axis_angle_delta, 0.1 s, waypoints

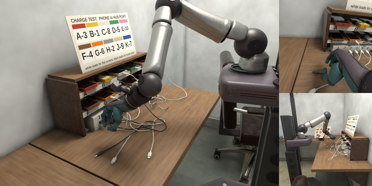R 504 388 85, 25 43 -87, 87 -50 1, 7, tips 17 31 107, 18 62 108, 6 43 75, -10 41 66, -22 39 60. Base. Camera 111 922 479, 40 -84 -37, -91 -41 -5

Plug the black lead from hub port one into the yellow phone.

position: 0.1 1.6 -5.7; rotation: 0.05 0.01 1.00 8.7; gripper: 0.6; thumb: 0.0 0.0 0.0; index: 0.0 0.0 -0.1; middle: 0.0 0.0 0.0; ring: 0.0 0.0 0.0; little: 0.0 0.0 0.0
base: 0.0 0.0 0.0
